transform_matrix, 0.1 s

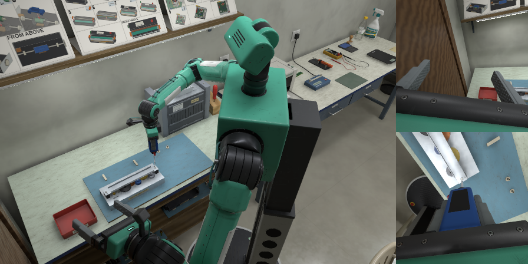R 474 -179 248, 0 0 -100, 45 -89 0, 42. L 396 461 625, 89 -45 -7, -44 -81 -38, 110. Base. Camera 101 849 1278, 11 -74 -66, -99 -17 2
right matrix: 0.894 0.449 0.002 0.474 0.449 -0.894 -0.002 -0.179 0.000 0.003 -1.000 0.248; gripper: 0.042
left matrix: -0.115 -0.439 0.891 0.396 -0.369 -0.814 -0.449 0.461 0.922 -0.380 -0.069 0.625; gripper: 0.110
base: 0.000 0.000 0.000

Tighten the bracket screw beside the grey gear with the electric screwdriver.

right matrix: 0.894 0.449 0.001 0.475 0.449 -0.894 -0.002 -0.178 0.000 0.002 -1.000 0.242; gripper: 0.032
